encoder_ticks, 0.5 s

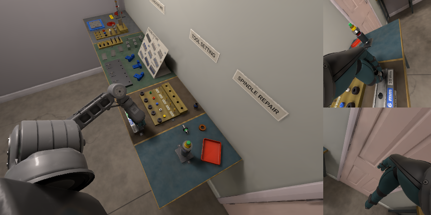R joints -1 70 49 136 85 -107 31, 344 -400 484, 0 0 -100, 100 0 0, 96, tips 15 -12 123, 21 106 124, 4 106 125, -13 107 122. L joints -37 26 40 112 77 -88 -83, 245 457 65, 0 0 -100, -48 88 0, 11, tips 15 -33 124, 24 -58 125, 6 -60 125, -10 -42 56. Torso joints 691. Base. Head 63 56. Camera 192 63 785, 25 50 -83, 89 -45 0
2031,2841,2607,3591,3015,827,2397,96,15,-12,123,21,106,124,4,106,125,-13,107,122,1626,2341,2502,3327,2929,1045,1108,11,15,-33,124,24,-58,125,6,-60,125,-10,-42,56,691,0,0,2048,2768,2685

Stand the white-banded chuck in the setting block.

2031,2841,2607,3591,3015,827,2397,96,15,-12,123,21,106,124,4,106,125,-13,107,122,1628,2337,2492,3310,2921,1057,1092,0,18,-46,120,22,-49,122,6,-55,123,-10,-43,56,691,0,0,2048,2767,2684
